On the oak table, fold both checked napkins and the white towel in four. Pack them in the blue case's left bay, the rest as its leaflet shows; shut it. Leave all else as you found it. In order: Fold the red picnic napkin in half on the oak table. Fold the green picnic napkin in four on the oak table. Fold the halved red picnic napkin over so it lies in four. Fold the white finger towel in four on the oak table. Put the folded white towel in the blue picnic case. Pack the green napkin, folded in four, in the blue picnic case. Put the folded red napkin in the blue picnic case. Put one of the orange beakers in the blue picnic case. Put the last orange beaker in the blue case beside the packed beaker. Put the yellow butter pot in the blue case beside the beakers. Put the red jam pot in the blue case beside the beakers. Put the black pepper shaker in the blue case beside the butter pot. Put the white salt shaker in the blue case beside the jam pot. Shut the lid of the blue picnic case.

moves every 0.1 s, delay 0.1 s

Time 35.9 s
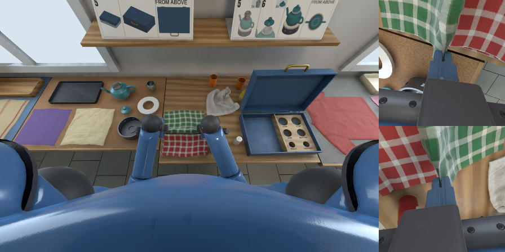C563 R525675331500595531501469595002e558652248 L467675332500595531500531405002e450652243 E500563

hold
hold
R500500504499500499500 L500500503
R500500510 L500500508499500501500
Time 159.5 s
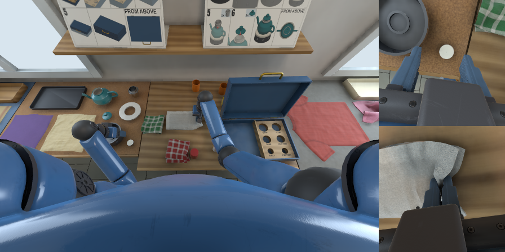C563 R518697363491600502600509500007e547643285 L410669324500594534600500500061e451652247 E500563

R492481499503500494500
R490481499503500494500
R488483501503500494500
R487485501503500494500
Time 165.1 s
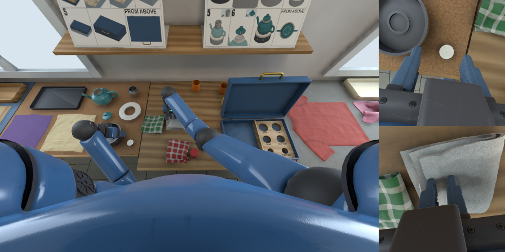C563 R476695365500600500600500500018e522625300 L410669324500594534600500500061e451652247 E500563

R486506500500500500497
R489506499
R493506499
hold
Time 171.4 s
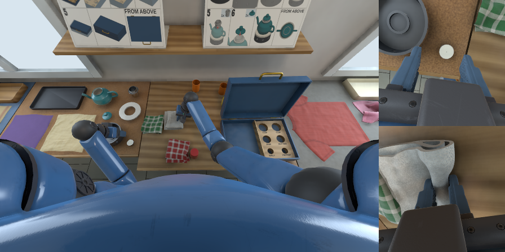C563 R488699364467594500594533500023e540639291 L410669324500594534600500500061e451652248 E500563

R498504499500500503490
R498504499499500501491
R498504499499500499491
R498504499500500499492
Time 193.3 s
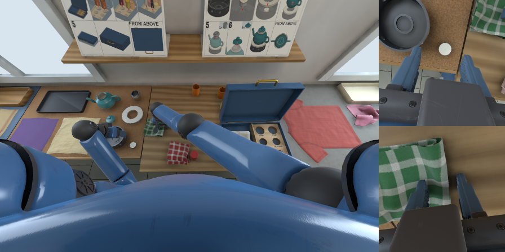C563 R459712355496600501600504501044e506608305 L410669324500594534600500500061e451652248 E500563

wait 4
R501501499
hold
hold
R501500499e503509497 L500499500
R501495499e504504496 L500494500e500494500
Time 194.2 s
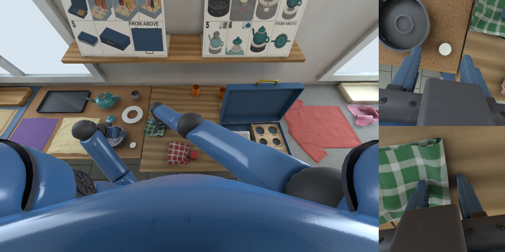C563 R459712355496600501600504501044e507609305 L410669324500594534600500500061e451652248 E500563

R501487499e502490498 L500486500e500487500
R500479500e500480500 L500479500e500480500
R500477499e500478500 L500478499e500478500
R501480499e500480500 L500481499e501480499
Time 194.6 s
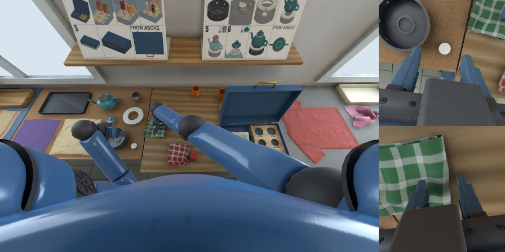C563 R459712354496600501600504501044e507609304 L410668324500594534600500500061e451651248 E500563

R501487499e500487500 L501488500e501487499
L501495500e500496500
Re499500501 L500499500
R499499501
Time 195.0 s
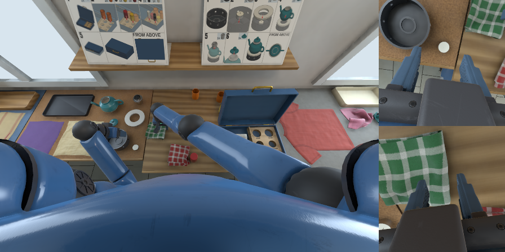C563 R459712354496600501600504501044e507609305 L410669324500594534600500500061e451652247 E500563

hold
hold
hold
R500498501e501504500
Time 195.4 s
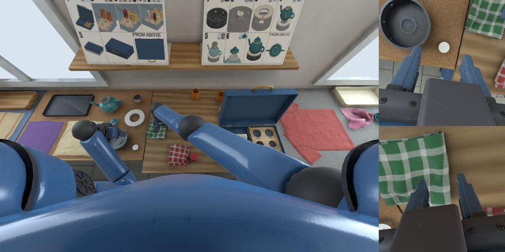C563 R460712354496600501600504501044e507610304 L410669324500594534600500500061e451652247 E500563

R498495502e502508497
R498492502e504511495
R498490502e505513494
R499487501e506516493
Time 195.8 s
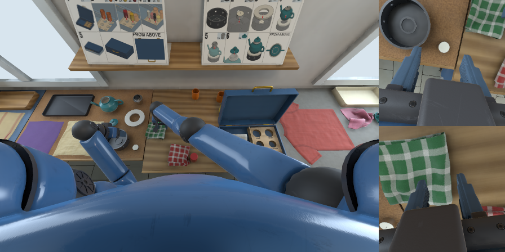C563 R459710355496600501600504501044e509614302 L410669324500594534600500500061e451652247 E500563

R500485500e507517492
R500485499499500499500e507513492
R501487499e506511494
R502489499500500500500e506510494
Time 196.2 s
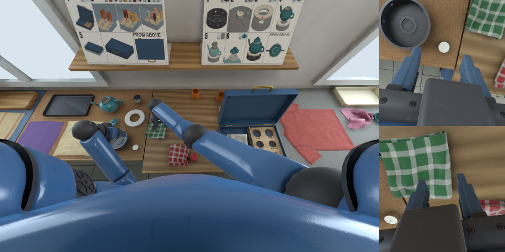C563 R459703355497600500600503501044e512620299 L410668324500594534600500500061e451652248 E500563

R501492499e504506495
hold
hold
hold
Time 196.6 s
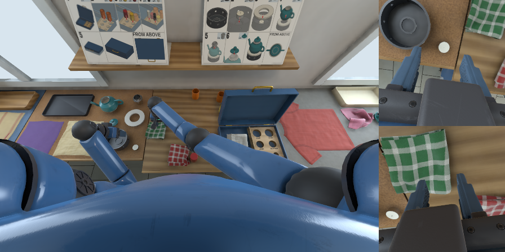C563 R459701355496600500600504500044e513622297 L410669324500594534600500500061e451652248 E500563

L500500500
R500503500e500504500 L500504500e500504500
R501510500e500511500 L500511500e500511500
R501519500e500517501 L500518500e500518500
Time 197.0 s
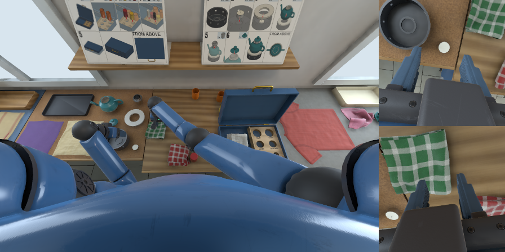C563 R459701355496600500600504501044e513622298 L410669324500594534600500500061e451652247 E500563

R500525500e499518502 L500524500e501521499
R500524500e498519501 L500524500e501521498
R500521500e499519500 L500521500e501520499
R500519500e500519500 L500519500e500520500
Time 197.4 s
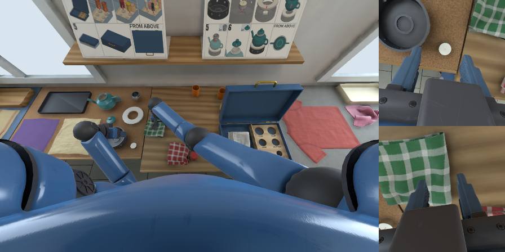C563 R459703355496600500600504500044e513620298 L410670324500594534600500500061e451651247 E500563

R500519500e500520500 L500519500e500520500
R500515500e501522499 L500515500e499520502
R500508500e502518498 L500507500e498515503
L500501500
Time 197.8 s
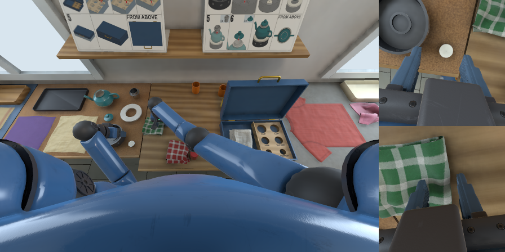C563 R459701355496600500600504500044e513622297 L410668324500594534600500500061e451652247 E500563

hold
hold
hold
R500502499
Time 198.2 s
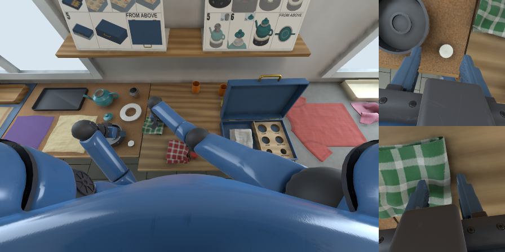C563 R459701355496600500600504500044e513622298 L410668324500594534600500500061e451652248 E500563

R500504499500501500500
R500505500
R500504500
hold
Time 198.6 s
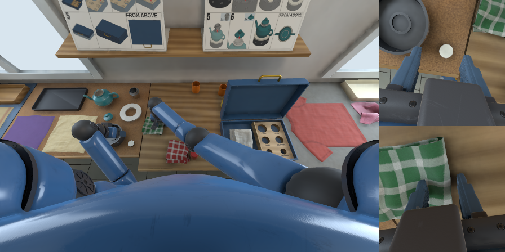C563 R459703355496600500600504500044e513621298 L410669324500594534600500500061e451652248 E500563

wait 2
R501501500
R501503500
R500503500
R500502500
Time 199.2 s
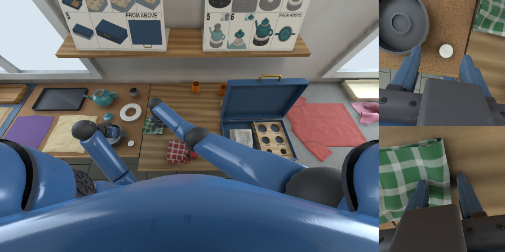C563 R459704355496600500600504500044e513621298 L410669324500594534600500500061e451652248 E500563

R500503500
R500503499
R500504499
hold
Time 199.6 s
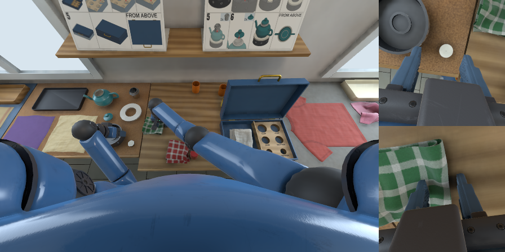C563 R459704355496600500600504500044e512621299 L410668324500594534600500500061e451652248 E500563

R500505499
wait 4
R500504499
R500503499499500500497
R499503499
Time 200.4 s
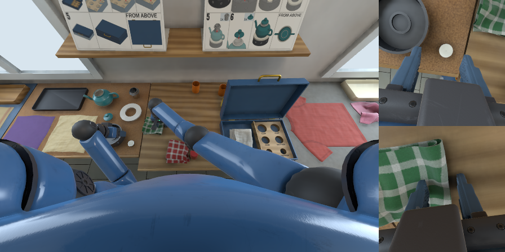C563 R459704355496600500600504500044e512620299 L409669324500594534600500500061e451652248 E500563

R498503499500500500493
R497503499
R498503499500500500495
R498503499
